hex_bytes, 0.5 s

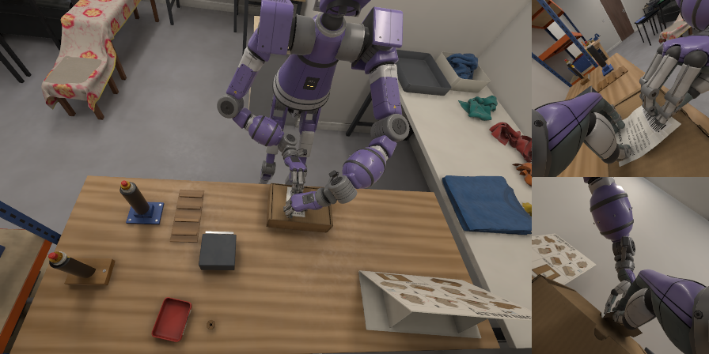R 233 827 469, 6 54 -84, 14 -84 -53, 0, tips 15 41 124, 21 50 125, 5 51 123, -12 48 121. L 218 843 391, 0 100 0, 100 0 3, 30, tips 15 -24 124, 21 -69 125, 4 -69 125, -13 -70 122. Base. Camera 937, 10 84 53, 99 -12 0

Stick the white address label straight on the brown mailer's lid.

800800800800800800FFF7FB7EF80C7FC80E800800800800800800800800800800800800800B1F7F985481480C7CA80B8017E0810800800800800800800
